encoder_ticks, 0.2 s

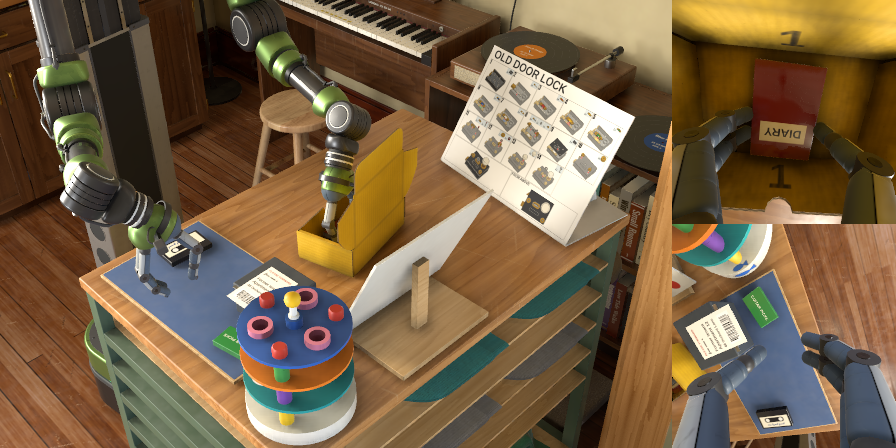R joints 31 21 80 50 -96 88, 601 -403 168, 21 8 -97, -40 -90 -16, 38, tips 0 -28 145, 12 27 146, -12 27 147. L joints -13 24 54 40 -62 93, 627 37 28, 14 2 -99, 12 -99 0, 65, tips 0 41 145, 12 -41 147, -12 -42 146. Torso joints 788. Base. Camera 1597 -1097 1160, -53 60 -60, 77 64 -4
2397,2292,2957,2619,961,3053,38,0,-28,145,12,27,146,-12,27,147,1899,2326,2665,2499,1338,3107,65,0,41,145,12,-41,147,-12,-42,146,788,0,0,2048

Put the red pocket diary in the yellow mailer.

2397,2293,2956,2619,961,3052,38,0,-28,145,12,27,147,-12,27,147,1899,2331,2643,2506,1352,3093,50,0,30,144,12,-27,145,-12,-36,146,788,0,0,2048
